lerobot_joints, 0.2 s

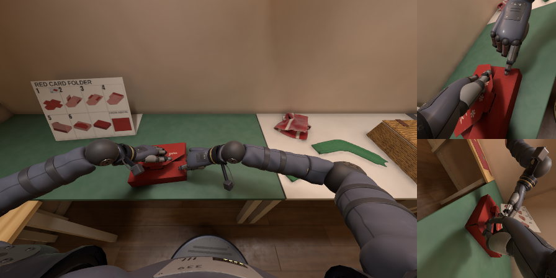R joints 58 28 -82 111 56 -40 -26, 435 87 59, 39 24 -89, -20 96 17, 0, tips 32 78 94, 29 107 123, 5 41 64, -10 37 59, -22 38 55. L joints 22 72 -37 134 54 -62 29, 403 245 75, -6 3 -100, -88 46 7, 0, tips 64 -96 80, 23 -81 105, 5 -84 111, -13 -78 106, -31 -68 91. Torso joints 651. Base. Camera 128 5 580, 66 4 -75, 6 -100 0
{"right_j1.pos": 57.8, "right_j2.pos": 28.0, "right_j3.pos": -81.9, "right_j4.pos": 111.3, "right_j5.pos": 55.9, "right_j6.pos": -40.4, "right_j7.pos": -25.5, "right_grip.pos": 0, "right_thumb_x.pos": 32.3, "right_thumb_y.pos": 78.1, "right_thumb_z.pos": 94.4, "right_index_x.pos": 29.2, "right_index_y.pos": 106.7, "right_index_z.pos": 122.7, "right_middle_x.pos": 5.3, "right_middle_y.pos": 40.5, "right_middle_z.pos": 64.0, "right_ring_x.pos": -10.0, "right_ring_y.pos": 37.3, "right_ring_z.pos": 58.5, "right_little_x.pos": -22.0, "right_little_y.pos": 37.6, "right_little_z.pos": 54.9, "left_j1.pos": 21.9, "left_j2.pos": 72.3, "left_j3.pos": -36.7, "left_j4.pos": 134.1, "left_j5.pos": 53.8, "left_j6.pos": -62.0, "left_j7.pos": 28.6, "left_grip.pos": 0, "left_thumb_x.pos": 64.1, "left_thumb_y.pos": -96.0, "left_thumb_z.pos": 80.0, "left_index_x.pos": 23.5, "left_index_y.pos": -80.6, "left_index_z.pos": 104.6, "left_middle_x.pos": 4.8, "left_middle_y.pos": -84.0, "left_middle_z.pos": 111.2, "left_ring_x.pos": -13.3, "left_ring_y.pos": -78.1, "left_ring_z.pos": 105.8, "left_little_x.pos": -31.2, "left_little_y.pos": -68.2, "left_little_z.pos": 90.8, "t1.pos": 651.4, "forward.pos": 0.0, "left.pos": 0.0, "turn_left.pos": 0.0}

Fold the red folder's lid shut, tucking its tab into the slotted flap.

{"right_j1.pos": 57.9, "right_j2.pos": 27.9, "right_j3.pos": -82.0, "right_j4.pos": 111.2, "right_j5.pos": 55.7, "right_j6.pos": -40.6, "right_j7.pos": -25.4, "right_grip.pos": 0, "right_thumb_x.pos": 32.3, "right_thumb_y.pos": 78.2, "right_thumb_z.pos": 94.5, "right_index_x.pos": 29.1, "right_index_y.pos": 104.9, "right_index_z.pos": 123.1, "right_middle_x.pos": 5.3, "right_middle_y.pos": 40.5, "right_middle_z.pos": 63.9, "right_ring_x.pos": -10.1, "right_ring_y.pos": 37.3, "right_ring_z.pos": 58.4, "right_little_x.pos": -21.7, "right_little_y.pos": 38.0, "right_little_z.pos": 54.7, "left_j1.pos": 22.0, "left_j2.pos": 72.3, "left_j3.pos": -36.7, "left_j4.pos": 134.0, "left_j5.pos": 53.8, "left_j6.pos": -62.0, "left_j7.pos": 28.6, "left_grip.pos": 0, "left_thumb_x.pos": 64.0, "left_thumb_y.pos": -96.1, "left_thumb_z.pos": 79.8, "left_index_x.pos": 23.4, "left_index_y.pos": -80.7, "left_index_z.pos": 104.6, "left_middle_x.pos": 4.7, "left_middle_y.pos": -84.1, "left_middle_z.pos": 110.3, "left_ring_x.pos": -12.9, "left_ring_y.pos": -78.8, "left_ring_z.pos": 105.4, "left_little_x.pos": -31.3, "left_little_y.pos": -68.1, "left_little_z.pos": 90.7, "t1.pos": 651.3, "forward.pos": 0.0, "left.pos": 0.0, "turn_left.pos": 0.0}
